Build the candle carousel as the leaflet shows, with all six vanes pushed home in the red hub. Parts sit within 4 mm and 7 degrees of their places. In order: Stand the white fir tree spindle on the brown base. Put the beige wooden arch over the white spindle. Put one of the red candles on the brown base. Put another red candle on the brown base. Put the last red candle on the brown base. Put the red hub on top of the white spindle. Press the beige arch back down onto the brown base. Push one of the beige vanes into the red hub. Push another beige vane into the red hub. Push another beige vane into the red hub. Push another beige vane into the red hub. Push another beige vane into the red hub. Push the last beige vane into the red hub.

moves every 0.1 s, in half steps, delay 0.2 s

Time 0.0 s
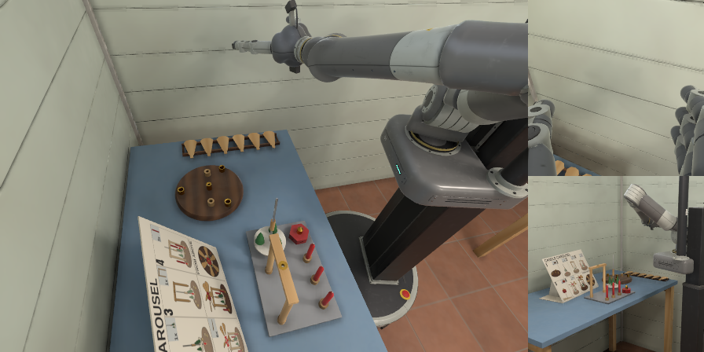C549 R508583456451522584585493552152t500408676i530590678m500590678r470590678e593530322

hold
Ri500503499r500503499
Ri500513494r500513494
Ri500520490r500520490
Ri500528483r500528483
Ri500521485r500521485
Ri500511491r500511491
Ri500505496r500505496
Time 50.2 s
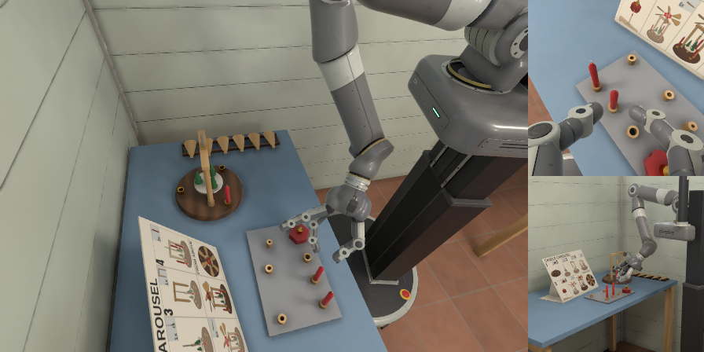C549 R552661329468571437411499545032t500472676i530625657m500527678r470625657e529524387

hold
hold
R500500500
R495508491
R492518481t500504500m500495500
R488526476t500503499i500499501m500494498
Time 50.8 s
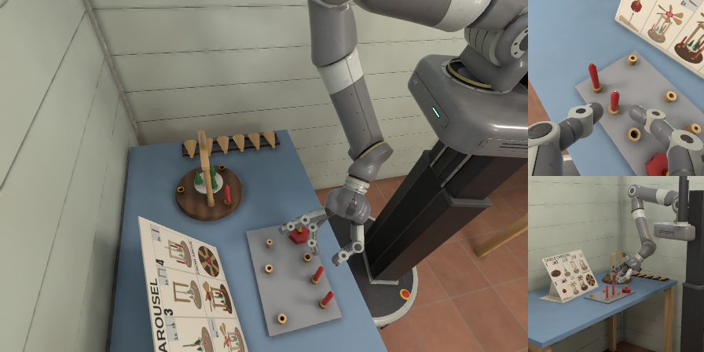C549 R552662328468571437411500545032t500472676i530625657m500527678r470625657e529526386

R488528476t500509497i500496504m500485495r500497503
R489524478t500501500i500500501m500497499r500500499
R493518482t500506499i500496503m500491498r500498502
R497510490t500498502i500502498m500506503r500502498e500504487
Rt500499501i500503497e501500492
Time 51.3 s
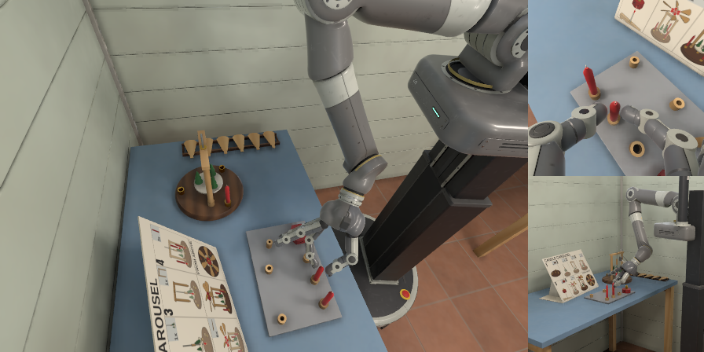C549 R549668322468571437411500545016t500477674i530623658m500516675r470623659e529531382

Ri500503497
Rt500503501i500504496m500497501
Rt500504500m500495500
R500500500t500505500m500494500
Rt500505500m500494500
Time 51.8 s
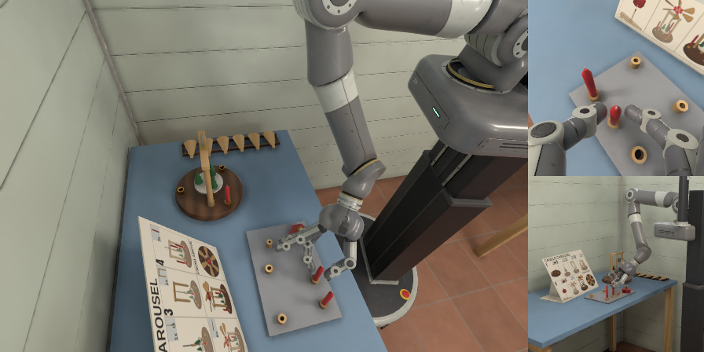C549 R548669320468571437411500545020t500477676i530619662m500521678r470622660e529532381

Rt500505500m500495500
Rt500503499m500494498r500503497
Rt500512494i500502498m500480490r500500499
Rt500520490i500498501m500468482r500496503
Rt500523489i500495504m500465480r500494505
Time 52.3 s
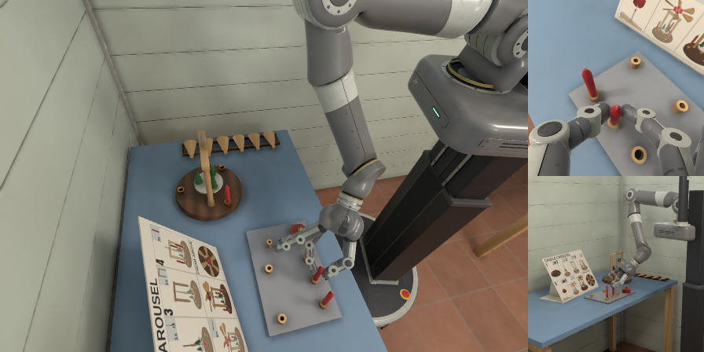C549 R548669320468571437411500545010t500482676i530619662m500515679r470621660e529532381

Ri500495504m500465480r500494504
Ri500496503r500496503
Ri500497502r500496502
Ri500497502r500494504
R500496500
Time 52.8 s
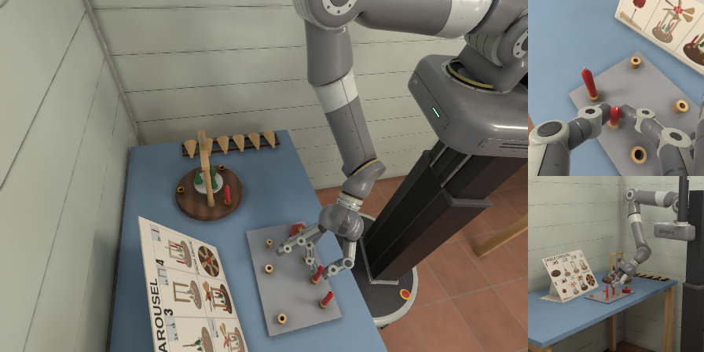C549 R548669320468571437411500545007t500483675i530611668m500513678r470611668e529532381

R500480500i500498501r500494503
R500462503r500497502
R493448511i500498501r500497501
R482442522i500496502r500497502e514428520
R464444545500504500500e517426536
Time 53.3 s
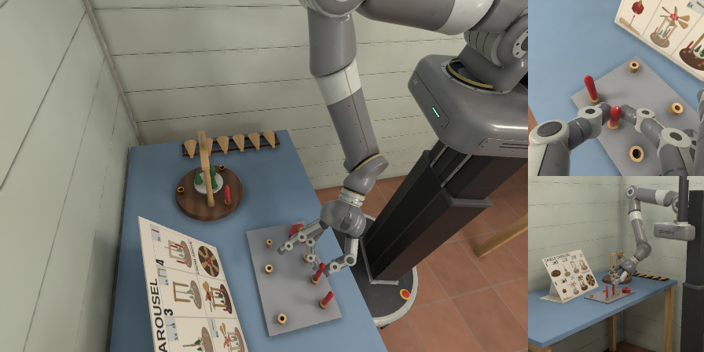C549 R548664321468571437411500545006t500483675i530607671m500513678r470604673e529528381

R450450565500512500500i500496502r500497501e517430556
R442458577499522498500i500496502r500499500e518444566
R438466582500530500500e518460566
R435472582500534500500i500496502r500497501e517466556
R437476581500536500500
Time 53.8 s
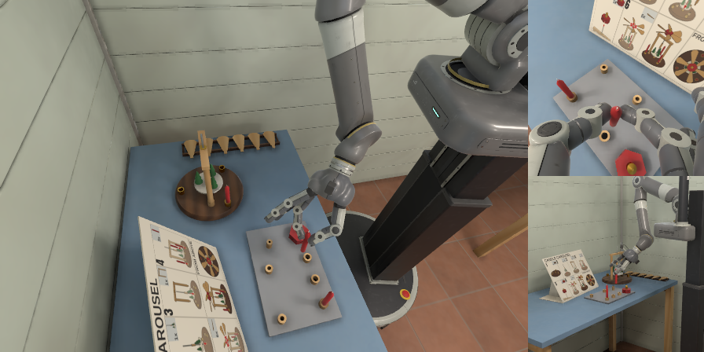C549 R536650337461571441417500555006t500484675i530601674m500513678r470599674e534509393

R434480580500536500500
R434482583501538502500i500498501r500497501
R433484582500538503500
R434486580500536503500e516480526
R433490582501536502500
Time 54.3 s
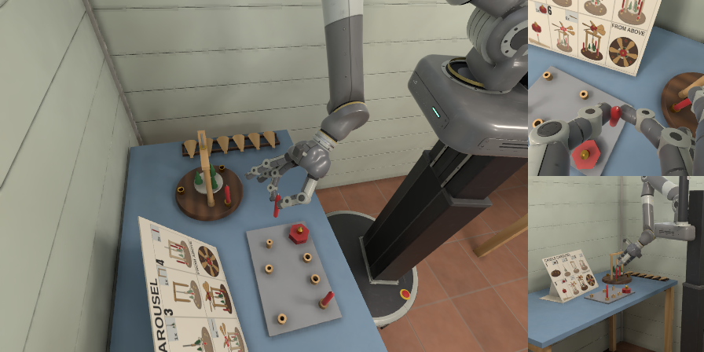C549 R518644360443571458440500580006t500484675i530598675m500513678r470595676e539500407

R431494583501538502500
R434498583500538500500
R435500585500536500500
R435504585503536500500
R438510585503538500500e494508499
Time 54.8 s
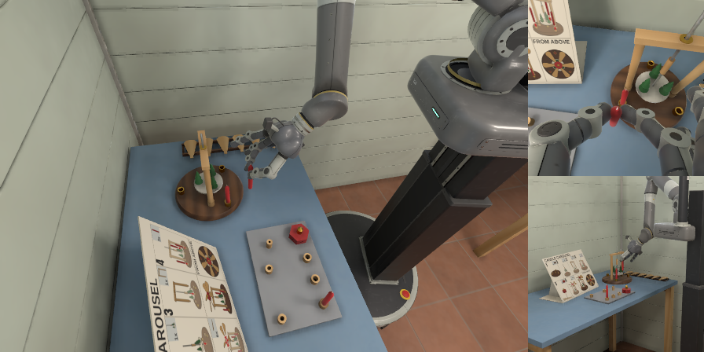C549 R499642383432571480471500596006t500484675i530597676m500513678r470594676e543496414

R439518584500538500500e489516496
R439524584500536500500
R443532581503530500500
R449542573503522500500
R462548552501512502500
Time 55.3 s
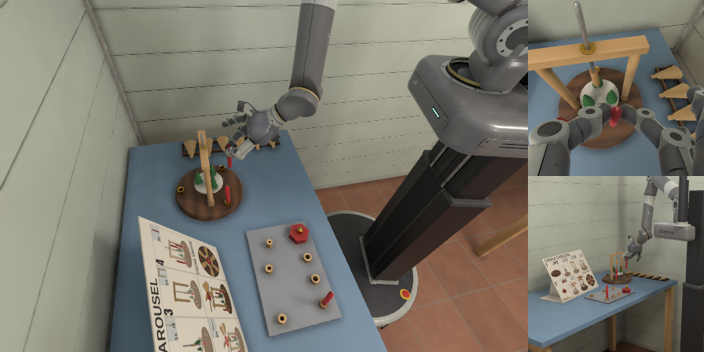C549 R482647407429571503505500600006t500484675i530597676m500513678r470594676e541499417

R480550532
R493538514
R498520501
hold
hold
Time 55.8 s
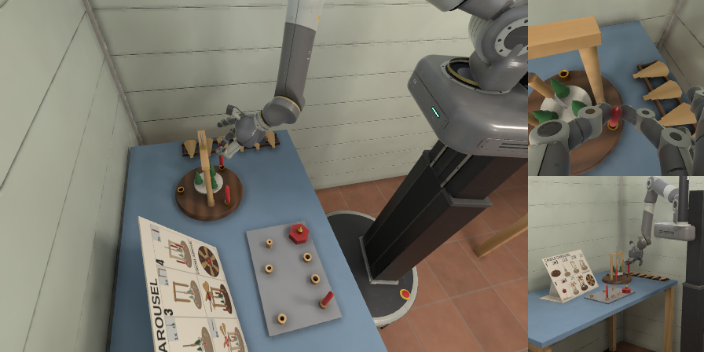C549 R475658418430570509513500599006t500484675i530597676m500513678r470594676e537512421

hold
hold
R500504500502500499500
R500508500
R499510498503500497500
R499510498
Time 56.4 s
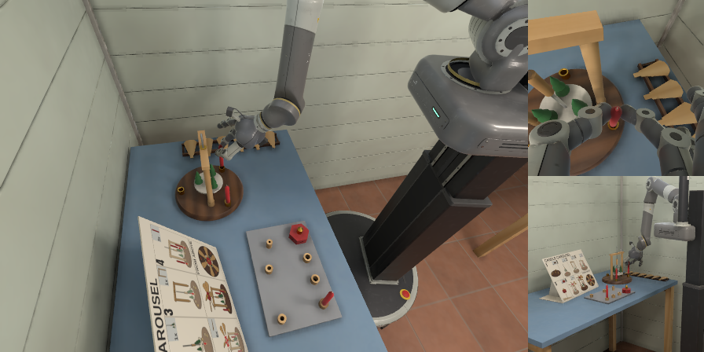C549 R475659418430571510513499599006t500484675i530597676m500513678r470594676e537513420

R499510498502502499500
R500512500
R500512500
R500510500
R500510500
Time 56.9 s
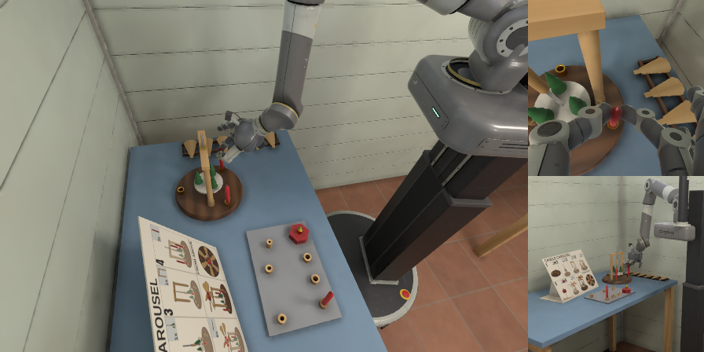C549 R474662417431571511513497599006t500484675i530597676m500513678r470594676e535515419

R500510500
R500512500
R500510500t500519491i500499500m500469484
R502506499t500508497m500486495
Rt500499500i500501500m500501500
